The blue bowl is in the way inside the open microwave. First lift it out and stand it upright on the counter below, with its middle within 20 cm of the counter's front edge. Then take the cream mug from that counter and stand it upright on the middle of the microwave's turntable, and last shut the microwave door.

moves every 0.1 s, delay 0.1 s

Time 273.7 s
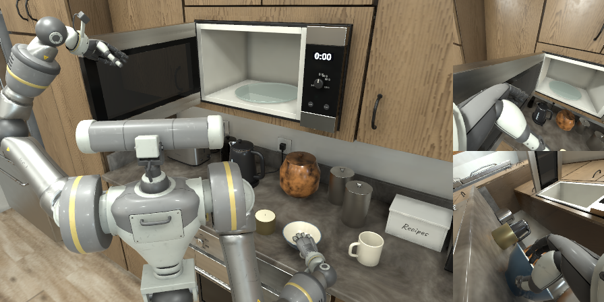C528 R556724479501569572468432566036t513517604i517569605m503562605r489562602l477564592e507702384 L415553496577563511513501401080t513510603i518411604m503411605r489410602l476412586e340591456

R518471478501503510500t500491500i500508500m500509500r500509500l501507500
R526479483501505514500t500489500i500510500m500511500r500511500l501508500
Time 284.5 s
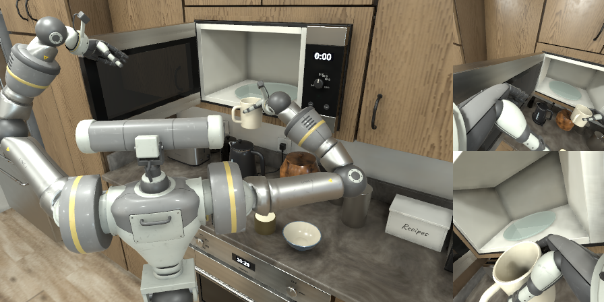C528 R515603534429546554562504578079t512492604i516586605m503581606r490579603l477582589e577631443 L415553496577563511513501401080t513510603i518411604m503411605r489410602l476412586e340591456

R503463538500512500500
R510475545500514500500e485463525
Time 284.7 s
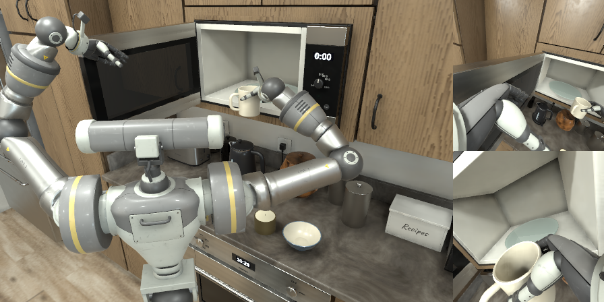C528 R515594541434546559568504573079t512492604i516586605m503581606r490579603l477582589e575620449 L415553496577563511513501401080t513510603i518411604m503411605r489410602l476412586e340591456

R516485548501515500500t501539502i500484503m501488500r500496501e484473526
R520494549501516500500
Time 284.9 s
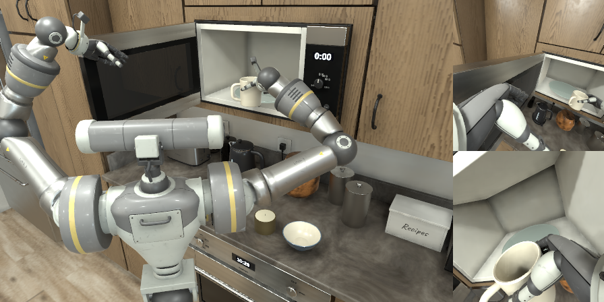C528 R518589554442546567577504564079t511492604i516586605m503581606r490579603l477582589e570608457 L415553496577563511513501401080t513510603i518411604m503411605r489410602l476412586e340591456

R523497549500517500500
R523499549500517500500t503538502i500485503r500493500
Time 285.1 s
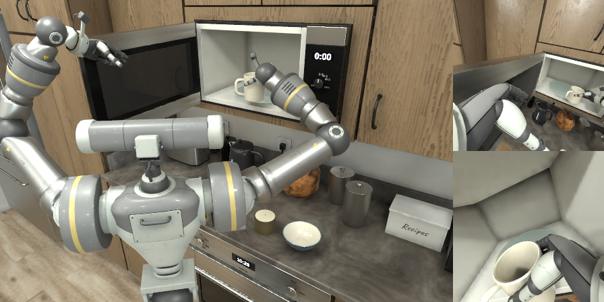C528 R522588562449546572582504556080t510492604i517586605m503581606r490580603l477582589e568606460 L415553496577563511513501401080t513510603i518411604m503411605r489410602l476412586e340591456

R523499549501516500500
R523501549501516500500
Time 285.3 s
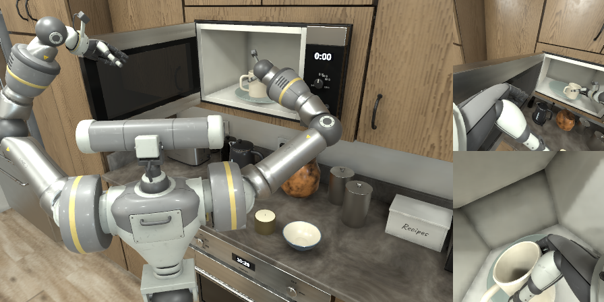C528 R527588573458546578589504546080t510492604i517586605m503581606r489579603l477582589e564601465 L415553496577563511513501401080t513510603i518411604m503411605r489410602l476412586e340591456

R523501548500516500500
R520501543500514500500t503538502r500495501
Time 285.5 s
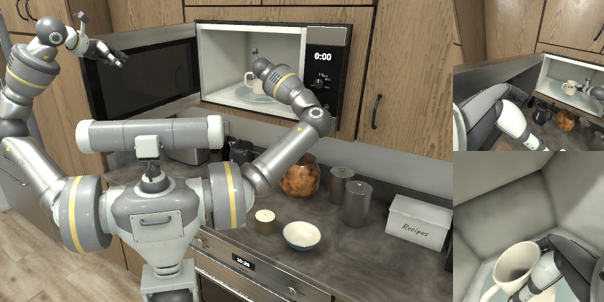C528 R532588584467546582593504535079t511492604i517585605m503581606r489579603l477582589e558597471 L415553496577563511513501401080t513510603i518411604m503411605r489410602l476412586e340591456

R516502535500511500500
R511505525501507500500
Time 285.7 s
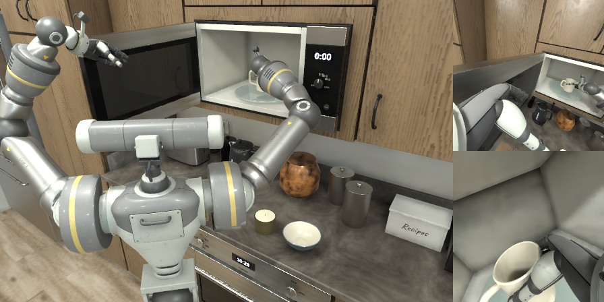C528 R536589593475546585596504526079t511492604i517585605m503581606r489579603l477582589e551594478 L415553496577563511513501401080t513510603i518411604m503411605r489410602l476412586e340591456

R508508517501504500500t504538502r500493500
R506510512
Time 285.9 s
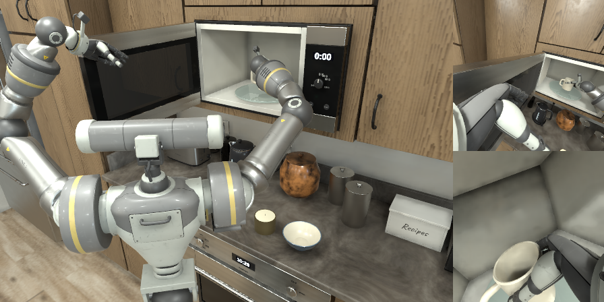C528 R538590598479546586597504522079t511492604i517585605m503581606r489579603l477582589e546594482 L415553496577563511513501401080t513510603i518411604m503411605r489410602l476412586e340591456

R504510510
R501506506r500495501
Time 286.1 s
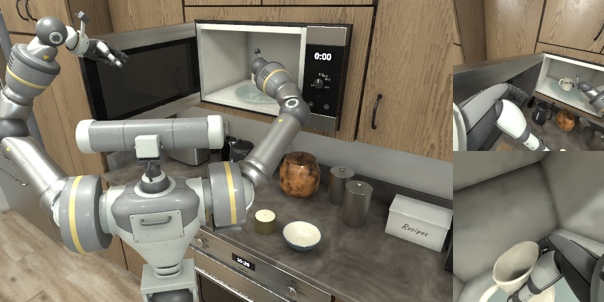C528 R539593602479546586598504522079t512491604i517585605m503581606r489579603l477582589e544595485 L415553496577563511513501401080t513510603i518411604m503411605r489410602l476412586e340591456

hold
R500501500
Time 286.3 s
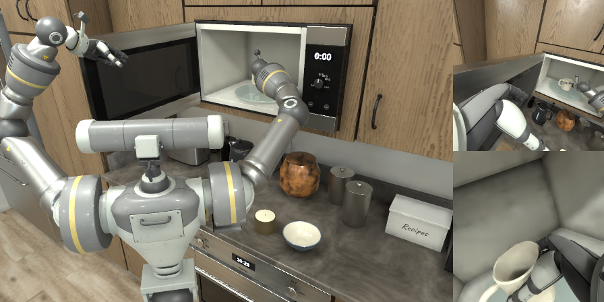C528 R539593602479546587598503521079t512492604i517585605m503581606r489579603l477582589e544595485 L415553496577563511513501401080t513510603i518411604m503411605r489410602l476412586e340591456

Rt502538502r500493500
R501501500499500500500t501529503i500490502m500491500r500496500 Lt500499501i500502501m500502500r500502500l500501501
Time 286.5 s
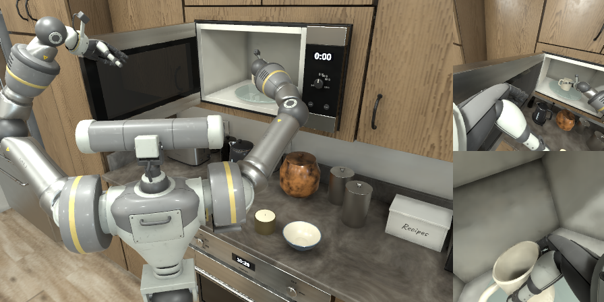C528 R539593602479546587598503522079t513491604i517585605m503581606r489579603l477582589e544595485 L415552496577563511513501401080t513510603i518411604m503411605r489410602l476412586e340591456

Rt500509502i500497501m500497500r500499500e501504501 Lt500495501i500505501m500505500r500505500l500504502
R501500499t499500500i500501500m500501500r500501500 Lt500492501i500508501m500508500r500509500l500506503
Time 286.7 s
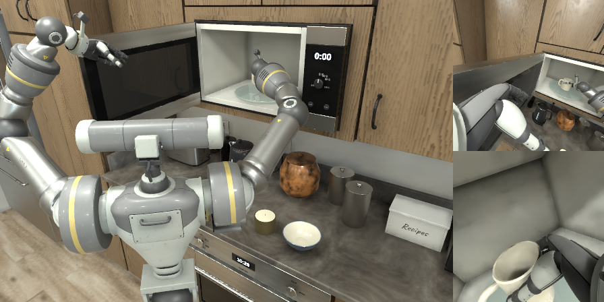C528 R539593602479546586598503522080t513491603i517586605m503581606r489579603l477582589e544596486 L415553496577563511513501401080t513509604i518413605m503412605r489412602l477414587e340591456

Rt499500500r500501500l500501500 Lt500490501i500510500m500510500r500510500l500507504
Rt500500499i500501500m500501500r500501500 L500500498500499500500t500489500i500510500m500511500r500511500
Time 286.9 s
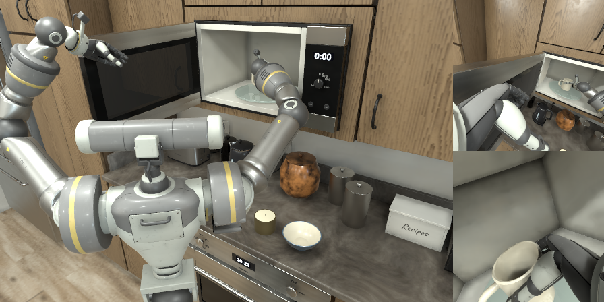C528 R539594602479546586598503522081t512489603i517586605m503582606r489580603l477582589e544596486 L415553496577563511513501401074t513504604i518418606m503417605r489417602l476417588e340591456

Ri500501500m500501500r500502500l500502499 L495503487500496501500t500489500i500510500m500512500r500511500l500506503
Rt501498498i500504498m500503500r500504500l500503499 L489506475500492502500t500489500i500511500m500512500r500511500l500507502
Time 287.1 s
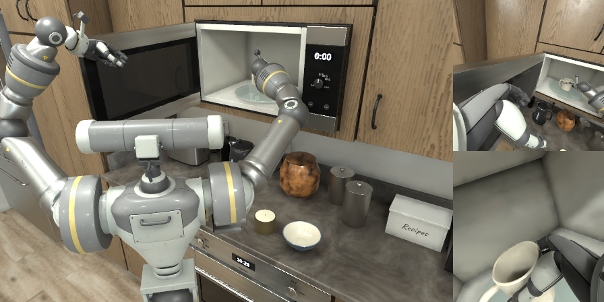C528 R539594602479546586598503522081t511488602i517586605m503583606r489580603l477582589e544596486 L415553495577563512515501401061t513498605i518424605m503423605r490423602l476420590e340591456

Rt500493496i500508496m500509498r500509499l499510494 L484507462499488503500t500489500i500511500m500512500r500511500l500509502
Rt500488494i500511494m500514494r500514496l500513491 L480509454499485503500t500488500i500511500m500511500r500511500l500511501
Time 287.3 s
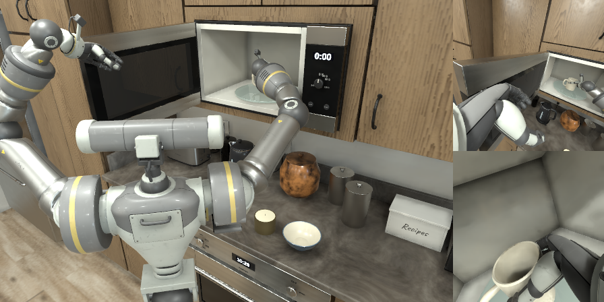C528 R539594602479546586598503521081t512486601i517588605m503586606r489584603l476585587e544596486 L411555487574565519524501403044t513490605i518433605m503432605r490432602l477427592e336590450

Rt501489494i501513493m500515493r500515494 L477511453499485503500t500489500i500511500m500511500r500512500l500511500
R500499498t498493496i501512493m500511493l501507495 L473513457499486502500t500490500i500511500m500511500r500511500l500511500
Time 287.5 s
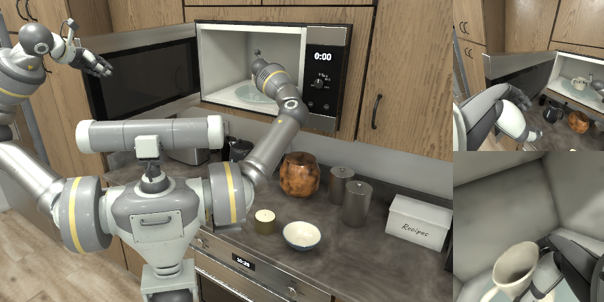C528 R539593602479546586598504521081t512480598i517592603m503593603r489591601l476592582e544596486 L408557479571566525533501406034t513485605i518437605m503438605r490437602l477432592e334590447

R502495488t500499499i501510494r500508495l500505496 L465515472499490500500t500492500i500506500m500505500r500505500l500510500
R505490475m500503498 L457516490500495497500t500497500i500505500m500504500r500504500l500504500e474530471
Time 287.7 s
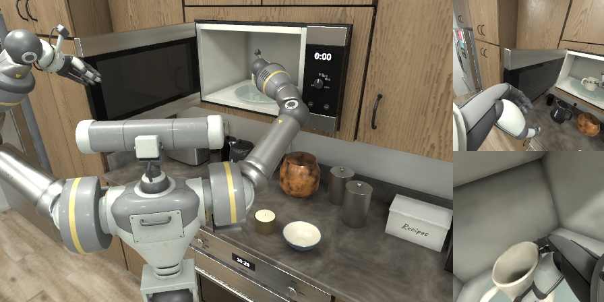C528 R539593601479546586598504522081t512476595i517598600m503600599r489598597l477597579e544596485 L401559470567567532542501409022t513479605i518444606m503444605r490444602l477438592e331591440

R504488464 L454516509502501494500t500499500i500501500m500501500l500505500
R500489456 L456514524503507493500t501493498i500506499m500504499
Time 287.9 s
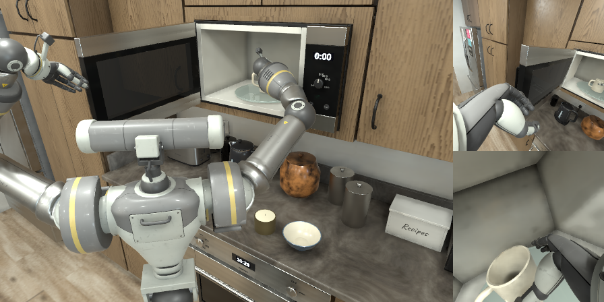C528 R541591595479546586598504521081t512477596i517600599m503602598r489601595l476598577e548596482 L392563470569565533544500410018t513477605i518446606m503445605r490445602l477442592e326597434

R494496452499499499500t501500500i500503497 L461512536503510492500t500499500i500501500m500501500l500502500
R488501449498498499500i500503497 L464511541503511492500t500496499i500502499m500501499l500501500
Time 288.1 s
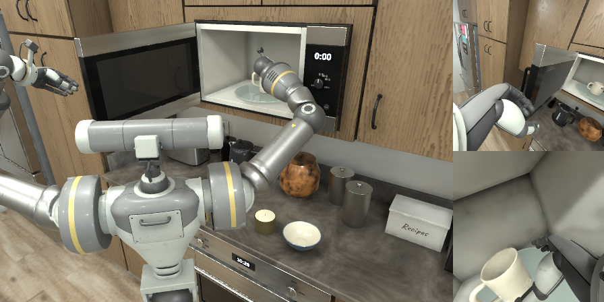C528 R540588584479546586598503522081t512477596i517601599m503602598r489602595l476599577e554596475 L383566475574560530538500408013t513474604i518448605m503447605r490446602l477444592e321606429

R485504447497498499500 L466510542503511492500t499501500i500498500m500499500
R483505446497498499500 L466510542503512491500t500501500
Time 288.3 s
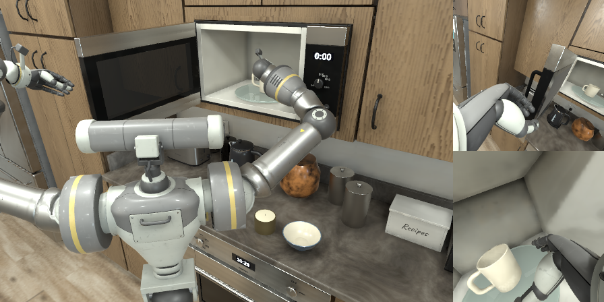C528 R538589573479547585597503523081t513478596i517601599m503602598r489602595l476599577e560597468 L375568484580555525530500405013t513473604i518449605m503447605r490446602l477444592e318613427

R482505447498497498500e518516478 L470512544502513492500
R482506447498497498500e516517480 L476515547501514493500
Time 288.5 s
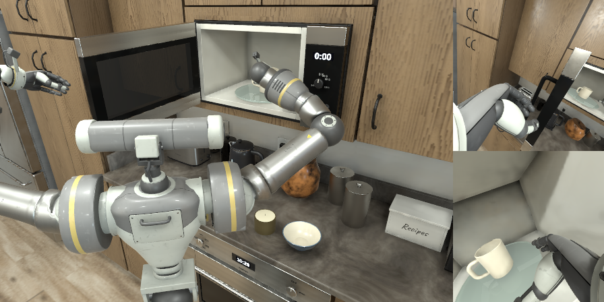C528 R534590561478549584597502524081t513478596i517601599m503602598r489602595l476599577e564600463 L368570493586548518521500402014t513474604i518448605m503447605r490446602l477445592e317618427

R484506447497497499500e513515481 L487518550500515494500
R486506447497497499500e512515481 L498521550500517496500
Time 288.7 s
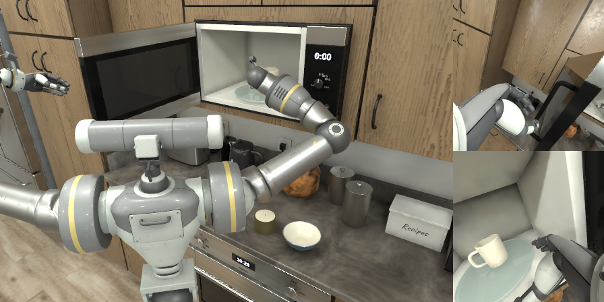C528 R530592547476551583596501527081t513478596i517601599m503602598r489602595l476599577e569605456 L363574505590543506507499400015t513474604i518447605m503447605r490446602l477445592e318620434

R490506446498496499500e512519481 L511523546501517499500
R494507445498494499500e513525479 L523523542501517501500
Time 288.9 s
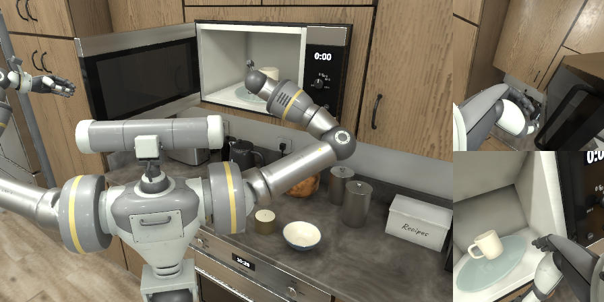C528 R528593538475552582596500528081t513478596i517601599m503602598r489602595l476599577e571607454 L363577513591542497497499400015t513474604i518447605m503447605r490446602l477445592e320621439

R503508445498492499500e513535479 L533523536501516503500e518500539
R511509446498489499500 L539522531501515505500
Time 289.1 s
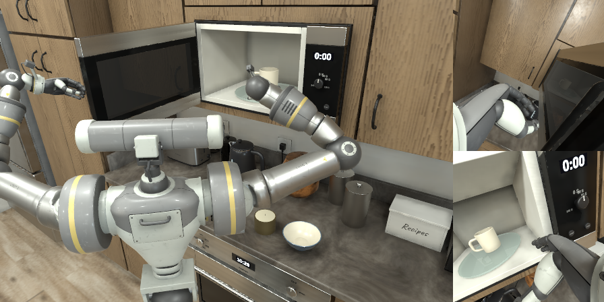C528 R527594526472552580594500533081t513478596i517601599m503602598r489602595l476599577e574612450 L369583521589543486484500401015t513474604i518447605m503447605r490446602l477445592e323622448

R521510450498487500500 L542521527501514506500
R529510453499485500500 L543522526501513506500
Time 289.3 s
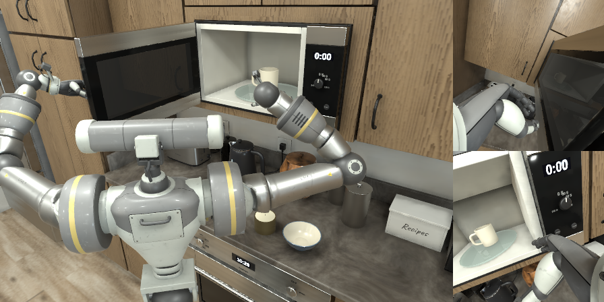C528 R530596515466553577591500541081t513478596i517601599m503602598r489602595l476599577e576622445 L377587528585547477473500404015t513474604i518447605m503447605r490446602l477445592e327622456

R534511458499483500500 L542521526502513505500
R535511462499483499500 L539520525503512505500
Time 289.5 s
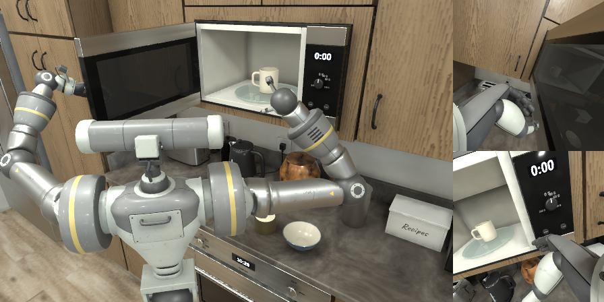C528 R538599503455554571584500554081t513478596i517601599m503602598r489602595l476599577e577643440 L388593534579551467462500408015t513474604i518447605m503447605r490446602l477445592e336622468

R530509469500486499500 L531516520502510504500
R521506477500490500500 L521511513501507503500
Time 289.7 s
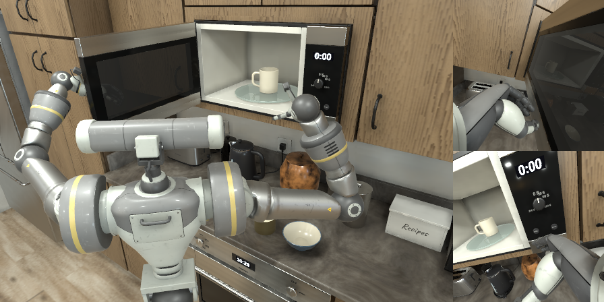C528 R544601497449554567579500561081t513478596i517601599m503602598r489602595l476599577e576648439 L394596538576554463456500410015t513474604i518447605m503447605r490446602l477445592e339622471

R510503488e498510496 L510505506501503501500
hold
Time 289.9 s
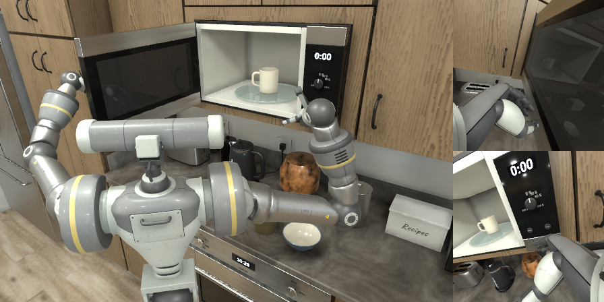C528 R548602493444554563575500566081t513478596i517601599m503602598r489602595l476599577e575654439 L398598541573555460452499412015t513474604i518447605m503447605r490446602l477445592e343622475

L499500500
R500499500
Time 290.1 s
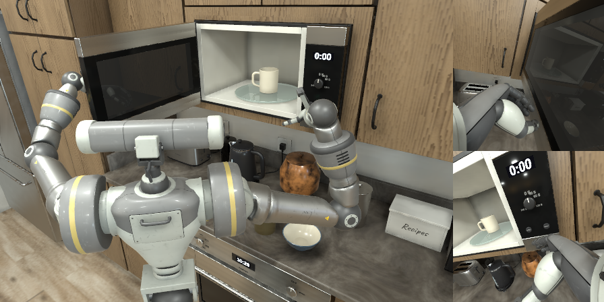C528 R548602493445554563575500566081t513478596i517601599m503602598r489602595l476599577e575655438 L398599541573555460452500412015t513474604i518447605m503447605r490446602l477445592e344622476

L502500499i500501500m500501500r500502500l500503500
L509500493t500496500i500504500m500504500r500505500l500506500
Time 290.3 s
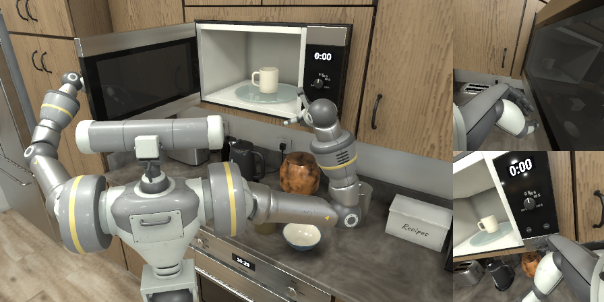C528 R548602493445554563575500566081t513478596i517601599m503602598r489602595l476599577e575655438 L398599541573555460452500412015t513474604i518447605m503447605r490446602l477445592e344622476

L517500486500499500500r500505500
L522500483500498499500i500504500m500504500r500505500l500506500
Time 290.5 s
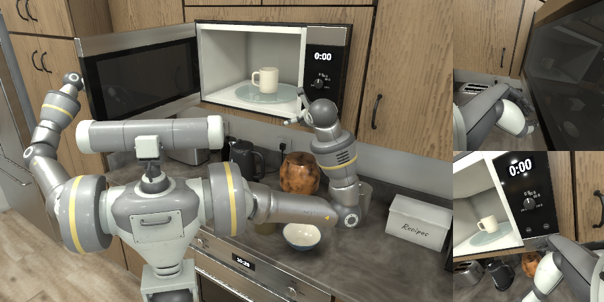C528 R548602493445554563575500566081t513478596i517601599m503602598r489602595l476599577e575655438 L401599539573555460452500412011t513473604i518449605m503449605r490449602l477448592e343622475

L524500482499497499500t500497500i500504500m500504500r500505500l500506500e490503491
L531500479499495499500t500497500i500504500m500504500r500505500l500506500e489500490
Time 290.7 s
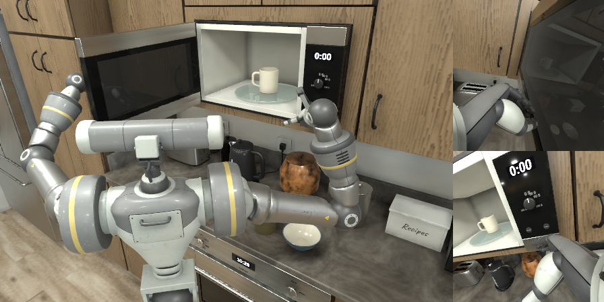C528 R548602493445554563575500566081t513478596i517601599m503602598r489602595l476599577e575655438 L407599534574555462454500411006t513470604i518452605m503451605r489453602l477452592e340624473

L537500476499493498500i500504500m500504500r500505500
L541500475499492497500t500497500i500505500m500505500
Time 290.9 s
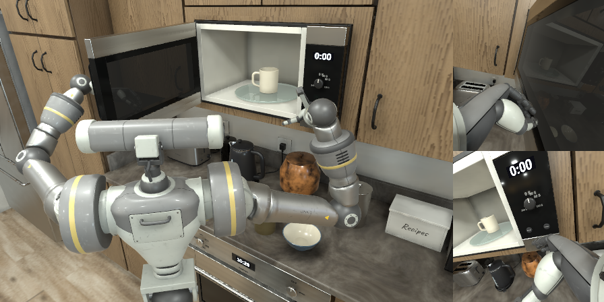C528 R548602493445554563575500566081t513478596i517601599m503602598r489602595l476599577e575655438 L413599531576554464458500409003t513469604i518454605m503453605r489455602l476455592e339624471

L542500478499491497500t500497500m500504500
L544500481499491497500t500497500m500503500
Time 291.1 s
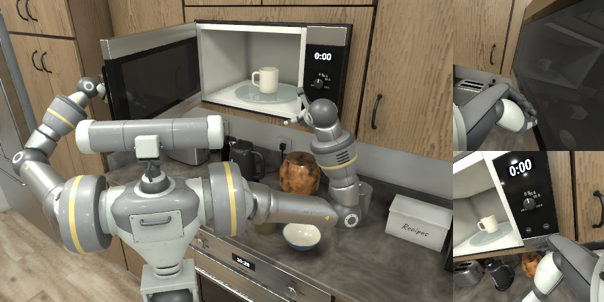C528 R548602493445554563575500566081t513478596i517601599m503602598r489602595l476599577e575655438 L422599526580552469463500407000t513468604i518456606m503456605r489457602l477456592e337624470

L545500483499491497500t500496500
L547500486499491497500t501495498i500504498m500501499
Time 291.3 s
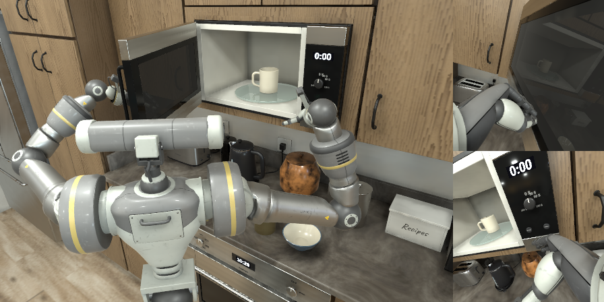C528 R548602493445554563575500566081t513478596i517601599m503602598r489602595l476599577e575655438 L431599522582550474470500405000t512467604i518457606m503458605r489457602l477456592e337623470

L547500489499491497500t503480491i499512495m500505497
L548500492499491497500t503476488i498515494m501507497e518478512
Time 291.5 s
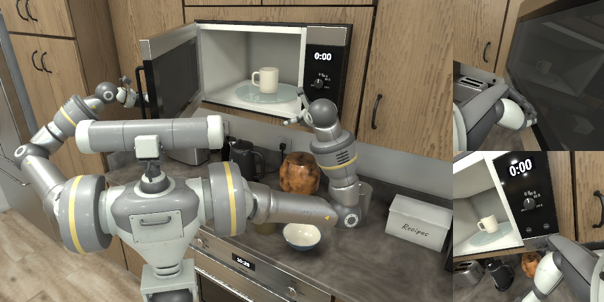C528 R548602493445554563575500566081t513478596i517601599m503602598r489602595l476599577e575655438 L442599520585548479476500403000t513465604i518458605m503458605r489457602l477456592e339620471

L548501495499491497500t502486494i498509496m500504498e523477514
L548500498499491497500t501498499i498504498m500501500
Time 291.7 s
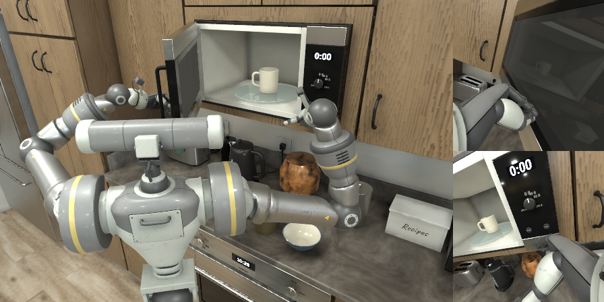C528 R548602493445554563575500566081t513478596i517601599m503602598r489602595l476599577e575655438 L452598519587546485483500402000t512461602i519459605m504459605r489457602l477456592e343616474

L548501501499491497500t501501500i499501499m499500500
L548500505500491497500t501501500
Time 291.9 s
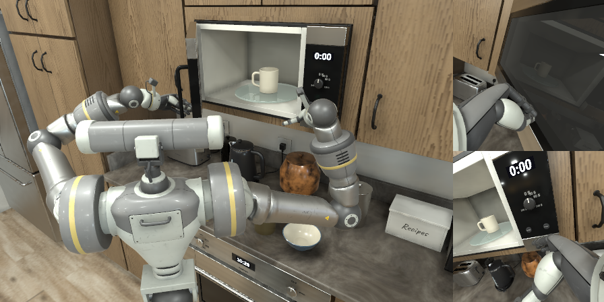C528 R548602493445554563575500566081t513478596i517601599m503602598r489602595l476599577e575655438 L462599519589545490489500401000t511462603i518458605m503459605r489457602l477456592e349611477

L548500507500491497500i500502500
L547500510500490497500
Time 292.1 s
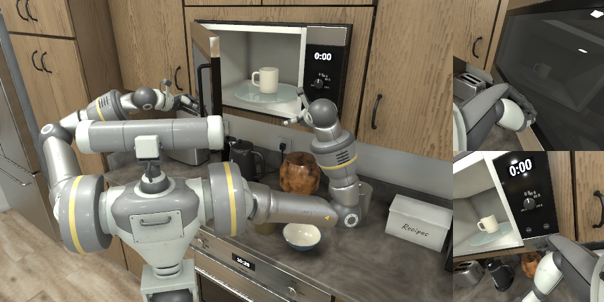C528 R548602493445554563575500566081t513478596i517601599m503602598r489602595l476599577e575655438 L473599520590543496495500400000t512464603i518457605m503459605r489457602l477456592e357608482

L546500513500490497500
L545501516500491497500m501501500
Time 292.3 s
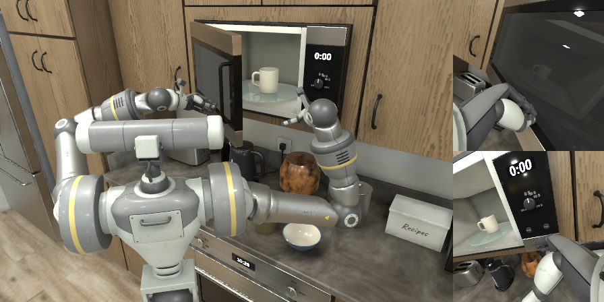C528 R548602493445554563575500566081t513478596i517601599m503602598r489602595l476599577e575655438 L483599523591541502502500400000t512464603i518457606m503459605r489457602l477456592e366606486

L544501519500491496500
L543501522500491496500
